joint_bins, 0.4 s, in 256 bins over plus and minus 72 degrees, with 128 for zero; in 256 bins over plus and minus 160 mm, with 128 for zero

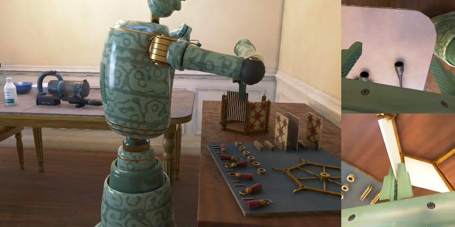R joints 86 37 -73 114 128 -128 -10, 450 -145 163, 1 -1 -100, 77 64 0, 1. L joints 21 86 8 130 150 -135 62, 341 392 241, 1 0 -100, -50 -87 0, 110. Torso joints 275. Base. Camera -174 -1359 435, 23 94 -25, 97 -24 1

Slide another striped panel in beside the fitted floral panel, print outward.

118 128 128 127 115 132 123 1 128 128 128 128 128 128 128 255 128 128 128 128
